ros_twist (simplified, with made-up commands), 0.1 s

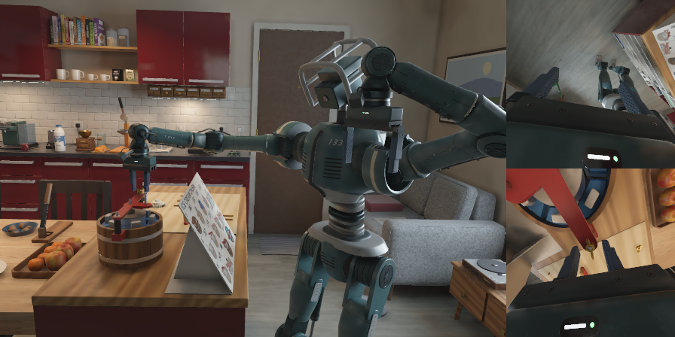R 555 -480 208, 1 -1 -100, 66 -75 1, 42. L 322 338 425, 0 0 -100, 0 -100 0, 110. Base. Camera 987 838 564, -57 -80 -20, -82 58 3

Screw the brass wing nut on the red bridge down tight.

right_twist: {linear: {x: 0.005, y: 0.001, z: -0.009}, angular: {x: -0.02, y: -0.03, z: 0.00}}
right_gripper: {position: 0.010}
left_twist: {linear: {x: 0.000, y: 0.000, z: 0.000}, angular: {x: 0.00, y: 0.00, z: 0.00}}
left_gripper: {position: 0.110}
cmd_vel: {linear: {x: 0.000, y: 0.000}, angular: {z: 0.00}}
